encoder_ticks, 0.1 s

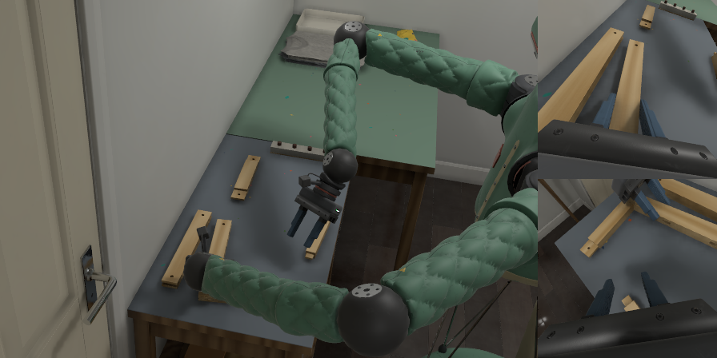R joints 95 25 -109 124 -130 48 60, 605 157 77, 32 54 -78, 85 -53 -2, 48. L joints 94 57 -118 96 -29 38 -85, 802 257 20, 12 -80 -59, -99 -15 0, 40. Torso joints 588. Camera 434 1501 1156, 16 -81 -56, -97 -23 6
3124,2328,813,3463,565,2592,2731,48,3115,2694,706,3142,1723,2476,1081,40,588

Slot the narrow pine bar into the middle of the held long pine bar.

3130,2389,784,3489,574,2484,2615,48,3112,2692,704,3141,1721,2473,1079,30,591
